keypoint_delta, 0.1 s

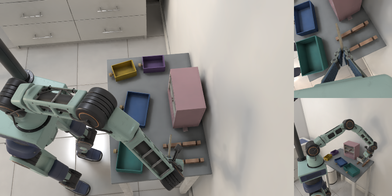R 81 1197 300, 4 90 44, 99 2 -13, 5. Base. Camera 2073, -1 90 44, 100 1 0

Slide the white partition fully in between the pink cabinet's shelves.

R478485532520505492508505487 B500500500
